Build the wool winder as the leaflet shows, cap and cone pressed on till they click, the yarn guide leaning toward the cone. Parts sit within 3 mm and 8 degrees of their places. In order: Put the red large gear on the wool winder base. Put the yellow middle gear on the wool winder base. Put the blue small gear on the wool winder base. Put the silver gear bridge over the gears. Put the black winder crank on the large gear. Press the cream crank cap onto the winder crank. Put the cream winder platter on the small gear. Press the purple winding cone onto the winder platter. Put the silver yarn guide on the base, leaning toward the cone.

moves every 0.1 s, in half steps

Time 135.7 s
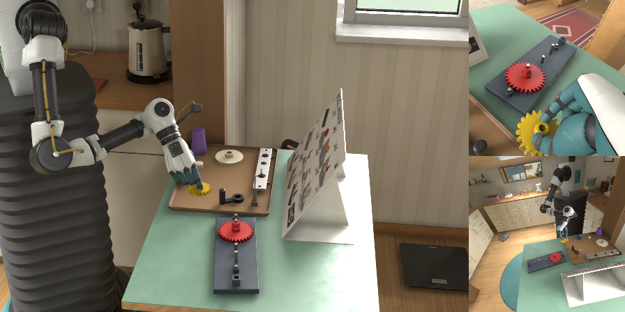C530 R477753656537593505519497402005t515532624i516559625m506545564r490543557l478541552e380724647

R553492402500542500500t501511497i501490497m500500499r499500499l500501499
R555496402500542500500t502512496i502488496m500500499
R555496402498542501500t501513496i502487496
R554496400498542501500t502515496i503485495
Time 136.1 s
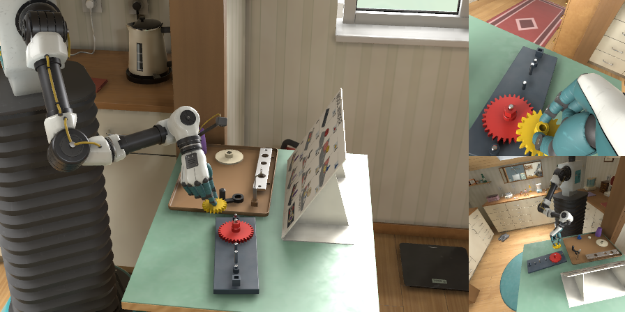C530 R488753636537593494490497401005t515533624i516559625m506545563r489543556l478542551e394715640

R553498402498542501500t502515495i503484494
R551502403500542500500
R548506413499538498500
R542512424497532499500
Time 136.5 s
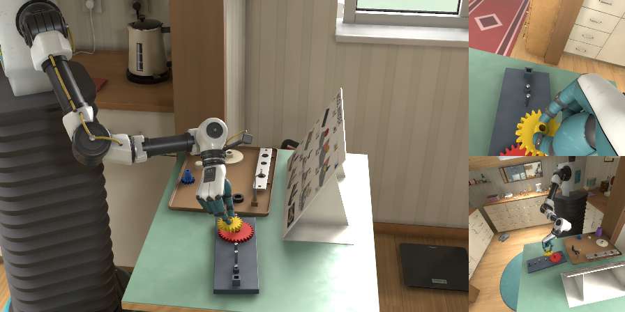C530 R498754616534593484464498407004t515532624i516559625m506545563r489543556l478542551e408713644

R528524452498522501500
R513532475498512501500
R504530494
R500520500
